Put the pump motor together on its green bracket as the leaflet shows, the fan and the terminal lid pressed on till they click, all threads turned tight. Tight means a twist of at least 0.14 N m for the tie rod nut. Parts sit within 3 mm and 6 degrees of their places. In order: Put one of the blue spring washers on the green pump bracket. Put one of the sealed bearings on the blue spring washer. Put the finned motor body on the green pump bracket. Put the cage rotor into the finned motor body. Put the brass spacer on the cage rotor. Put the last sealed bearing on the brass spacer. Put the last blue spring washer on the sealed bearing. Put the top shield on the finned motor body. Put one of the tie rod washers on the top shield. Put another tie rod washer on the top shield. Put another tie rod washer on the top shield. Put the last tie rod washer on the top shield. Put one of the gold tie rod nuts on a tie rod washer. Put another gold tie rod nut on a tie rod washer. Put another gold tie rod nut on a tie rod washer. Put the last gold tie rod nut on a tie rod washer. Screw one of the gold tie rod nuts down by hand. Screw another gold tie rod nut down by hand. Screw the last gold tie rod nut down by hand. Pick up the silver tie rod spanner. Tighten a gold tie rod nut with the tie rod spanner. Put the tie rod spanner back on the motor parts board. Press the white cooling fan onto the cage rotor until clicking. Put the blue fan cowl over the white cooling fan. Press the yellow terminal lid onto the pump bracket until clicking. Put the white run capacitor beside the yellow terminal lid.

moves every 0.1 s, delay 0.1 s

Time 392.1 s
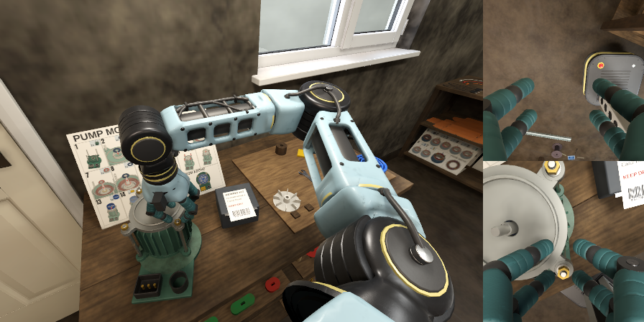C538 R464594326499598518600500506018t518483631i519517631m481517631r481483631e536543343 L387583192500600500565500576056t519536631i519464631m481463631r481536631e418562131 E451537

R500505500
hold
hold
hold
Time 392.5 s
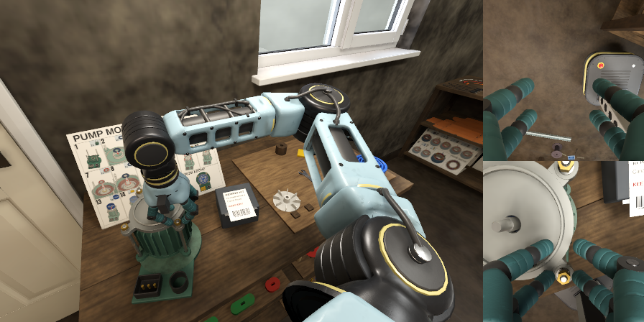C538 R463596326498598517599500514018t518483631i519517631m481517631r481483631e536544343 L387583192500600500565500576056t519536631i519464631m481463631r481536631e418562131 E451537

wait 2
Rt500505500i500495500m500495500r500505500
hold
Rt500505500i500495500m500495500r500506500
Rt500505500i500494500m500500499r500506500
Rt500505500i500495500m500500499r500501500
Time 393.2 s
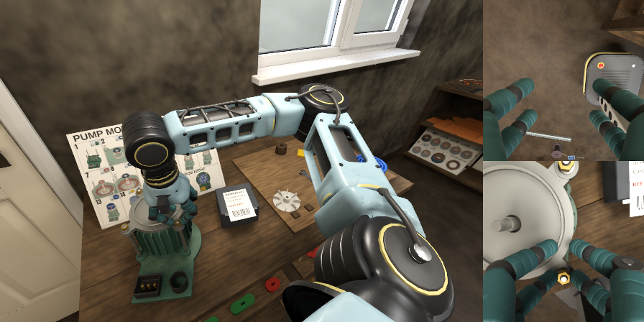C538 R463596326498598517599500514010t518487631i519513631m481514631r481486631e536544343 L387583192500600500565500576056t519536631i519464631m481463631r481536631e418562131 E451537

Rt500505500i500494500r500500499
Rt500505500i500495500
Rt500502499i500496498m500496499r500507498
R502499500500504500500t500506496i500488494m500487495r500516494
